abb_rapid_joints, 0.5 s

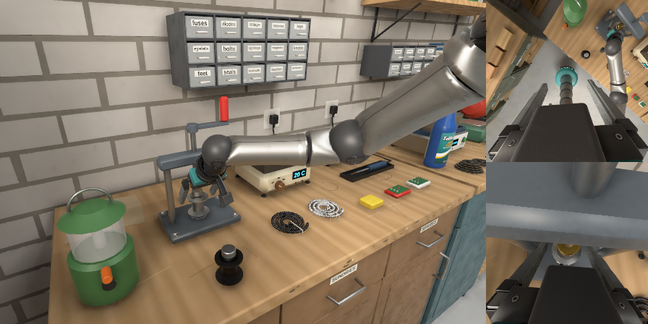R joints 34 31 -32 70 5 -72 66, 549 -366 82, 44 -46 -77, -71 -71 1, 80. L joints 139 0 -116 59 -37 98 -128, 398 -43 524, 0 0 -100, 0 -100 0, 80. Torso joints 421. Camera 265 253 461, 23 -89 -39, -97 -24 0
T_ROB_R: MoveAbsJ [33.7,30.5,-32.1,70.5,4.9,-71.6,66.0], vmax, fine, tool0;
T_ROB_R: g_MoveTo 80.0;
T_ROB_L: MoveAbsJ [138.8,-0.4,-116.0,59.0,-36.5,97.8,-128.5], vmax, fine, tool0;
T_ROB_L: g_MoveTo 80.0;
Set_torso [420.8];

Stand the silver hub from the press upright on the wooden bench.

T_ROB_R: MoveAbsJ [35.9,28.5,-32.5,61.7,4.2,-65.3,65.2], vmax, fine, tool0;
